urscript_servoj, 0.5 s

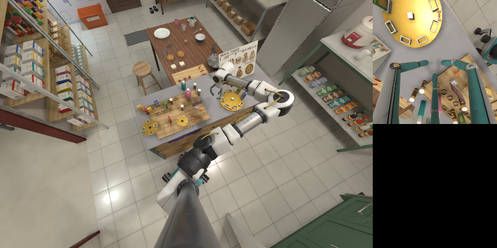R joints 51 122 -68 115 100 -70 -87, 230 -690 150, 2 -4 -100, 13 99 -4, 40, tips 0 -27 199, 23 13 199, -23 13 199. Torso joints 401. Base. Head -50 68. Camera 22 -56 1041, 24 -28 -93, -76 -65 0
servoj([0.8944, 2.1246, -1.1798, 2.0084, 1.7531, -1.2139, -1.5123])
rq_move(197)
set_thumb([0.000, -0.027, 0.199])
set_index([0.023, 0.013, 0.199])
set_middle([-0.023, 0.013, 0.199])
set_torso([0.401])
set_base([0.000, 0.000, 0.0000])
set_head([-0.8649, 1.1858])

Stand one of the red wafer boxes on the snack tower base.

servoj([0.8554, 2.0235, -1.0222, 2.2717, 1.6879, -1.2789, -1.0367])
set_index([0.022, 0.012, 0.199])
set_middle([-0.022, 0.013, 0.199])
set_base([0.000, 0.000, 0.0001])
set_head([-0.8639, 1.1859])
